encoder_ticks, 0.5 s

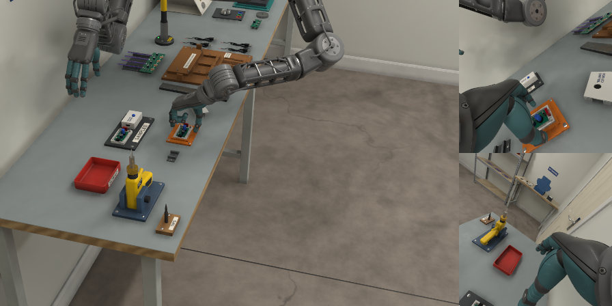R joints 34 5 -11 103 4 -100 12, 609 -184 1038, 0 0 -100, 100 0 0, 96, tips 15 -12 123, 21 106 124, 4 106 125, -13 107 122. L joints 35 35 -59 100 77 -59 -48, 435 33 831, 0 -9 -100, 2 100 -9, 39, tips 15 -10 124, 15 -83 126, 6 -44 72, -10 -40 65. Torso joints 378. Base. Camera 1992 475 1869, -80 -15 -57, -22 98 4
2440,2104,1921,3225,2098,911,2186,96,15,-12,123,21,106,124,4,106,125,-13,107,122,2450,2451,1382,3181,2928,1372,1506,39,15,-10,124,15,-83,126,6,-44,72,-10,-40,65,378,0,0,2048

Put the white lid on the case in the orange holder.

2440,2104,1921,3225,2099,911,2186,96,15,-12,123,21,106,124,4,106,125,-13,107,122,2470,2456,1388,3203,2955,1335,1493,37,15,-10,125,14,-83,125,7,-43,74,-10,-40,66,378,0,0,2048
